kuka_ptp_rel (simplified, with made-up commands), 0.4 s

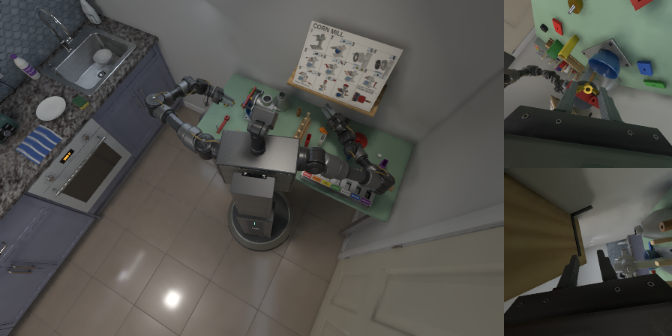R joints -13 69 -14 126 17 17 -23, 474 -315 236, 70 67 25, 9 26 -96, 34. L joints 90 62 -102 102 -34 44 76, 493 241 163, -7 -87 -49, 93 12 -35, 39. Torso joints 750. Base. Camera -454 -101 1489, 37 10 -92, 16 -99 -5

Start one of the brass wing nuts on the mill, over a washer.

R: PTP_REL {A1 -0.03, A2 0.00, A3 0.02, A4 -0.05, A5 0.03, A6 0.06, A7 0.03}
L: PTP_REL {A1 -9.39, A2 -10.81, A3 5.45, A4 -20.46, A5 10.95, A6 18.34, A7 -2.07}
L: GRIP(28.9)
